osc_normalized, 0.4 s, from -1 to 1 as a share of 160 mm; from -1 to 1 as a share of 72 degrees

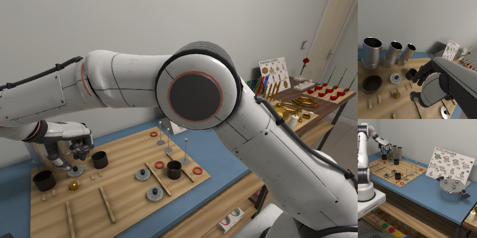R 642 372 142, 1 -2 -100, 64 -76 2, 30, tips 21 41 177, 33 91 178, 9 92 178, -14 57 94, -30 56 84. Base. Camera 79 341 571, 70 -51 -50, -58 -82 2

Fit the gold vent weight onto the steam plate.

[0.034, 0.180, -0.281, 0.000, 0.000, 0.000, 0.56, 0.000, 0.000, 0.000, 0.000, 0.000, 0.000, 0.000, 0.000, 0.000, 0.000, 0.000, 0.000, 0.000, 0.000, 0.000, 0.000, 0.000, 0.000]
